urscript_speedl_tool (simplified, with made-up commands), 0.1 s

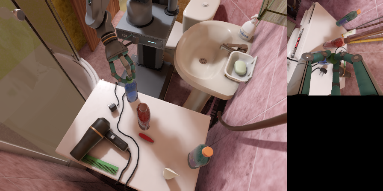R -66 556 382, 45 57 -69, -57 -42 -71, 16, tips 0 -20 145, 5 3 139, -17 13 145. Camera 741, -2 88 48, 100 2 0

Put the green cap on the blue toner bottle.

speedl(in_tool([0.013, 0.008, -0.012, 0.00, 0.00, 0.00]), a=5)
rq_move(225)
set_thumb([0.000, -0.012, 0.000])
set_index([0.030, 0.010, 0.000])
set_middle([-0.030, 0.012, 0.001])
